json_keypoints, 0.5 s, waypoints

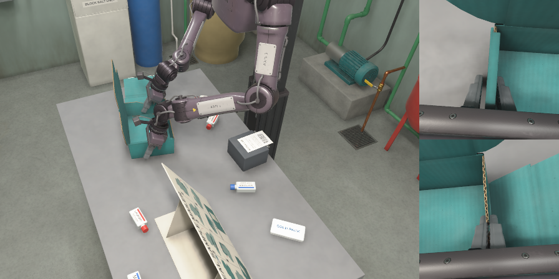R 408 -116 34, 50 -8 -86, -16 -99 0, 3. L 465 126 21, 41 0 -91, -16 -98 -7, 20. Base. Camera 651 1155 1118, -28 -65 -70, -93 37 3
{"right": {"points": [347.3, -106.4, 137.6, 409.3, -104.4, 34.3, 405.8, -126.7, 34.2]}, "left": {"points": [415.8, 125.9, 130.4, 461.5, 106.2, 19.4, 467.9, 145.2, 22.2]}, "base": [0.0, 0.0, 0.000]}

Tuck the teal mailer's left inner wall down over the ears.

{"right": {"points": [347.1, -107.0, 145.9, 409.7, -96.1, 42.1, 403.3, -136.3, 42.0]}, "left": {"points": [416.3, 128.5, 127.7, 464.0, 106.3, 18.9, 468.5, 135.2, 18.9]}, "base": [0.1, 0.1, 0.000]}
